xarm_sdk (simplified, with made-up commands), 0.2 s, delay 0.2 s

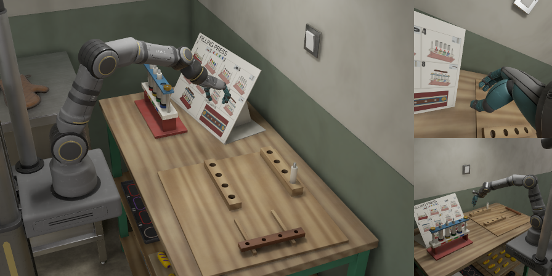R 580 144 214, 17 27 -95, 86 -51 1, 33, tips 13 16 105, 18 63 105, 4 62 105. Base. Camera -33 -1346 1085, 30 79 -54, 93 -36 0
arm.set_servo_cartesian([580.4, 144.3, 213.8, 179.6, -18.5, 59.4])
arm.set_gripper_position(352)
arm.move_thumb(12.7, 16.4, 104.8)
arm.move_index(17.9, 62.5, 105.4)
arm.move_middle(3.6, 62.3, 105.2)
base.move(0.0, 0.0, 0.0)

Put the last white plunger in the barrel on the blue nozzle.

arm.set_servo_cartesian([626.0, 41.1, 198.8, 179.5, -20.2, 53.2])
arm.set_gripper_position(358)
arm.move_thumb(12.8, 16.2, 104.9)
arm.move_index(17.9, 62.4, 105.4)
arm.move_middle(3.7, 62.2, 105.1)
base.move(0.1, -0.3, 0.0)
